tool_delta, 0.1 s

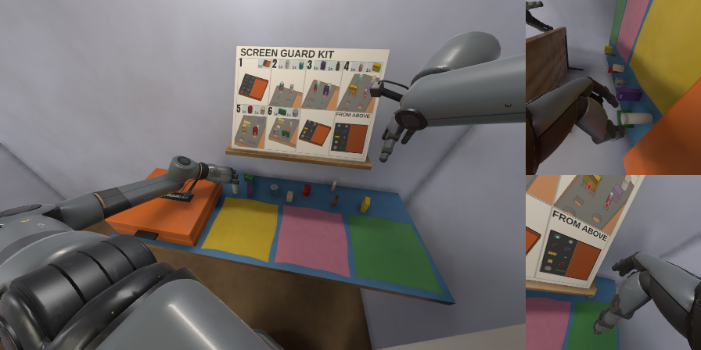R 328 252 393, 0 100 0, 57 0 82, 96, tips 17 -13 122, 29 106 123, 6 107 125, -18 107 121. L -140 530 553, 21 76 62, -98 13 17, 23, tips 17 -19 123, 26 -73 125, 6 -44 75, -13 -40 66. Base. Head 35 42. Camera 629, 0 67 74, 100 0 0

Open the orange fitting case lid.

R500500500500500500500 L498513464492500491501t500500500i500500500m500501500r500500499
